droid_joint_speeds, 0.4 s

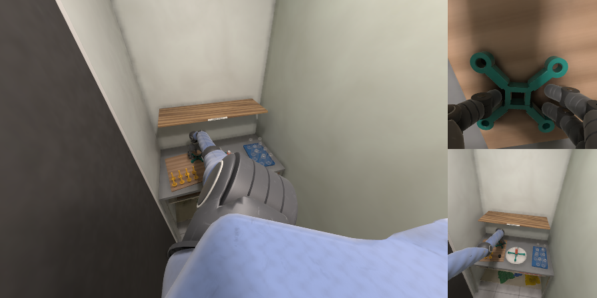R joints 28 48 35 26 -38 -65 -41, 571 -1086 813, 7 -11 -99, 92 39 2, 61, tips 0 -42 176, 15 42 177, -15 41 178. Torso joints 931. Base. Head -77 38. Camera 73 -94 1759, 18 -76 -62, -97 -23 0

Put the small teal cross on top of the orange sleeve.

[-0.02, 0.00, 0.02, 0.04, -0.03, -0.02, 0.03, 0.67, 0.000, 0.017, 0.001, 0.000, -0.011, -0.001, 0.000, -0.019, 0.000, 0.000, 0.000, 0.000, 0.000, 0.00, 0.00]
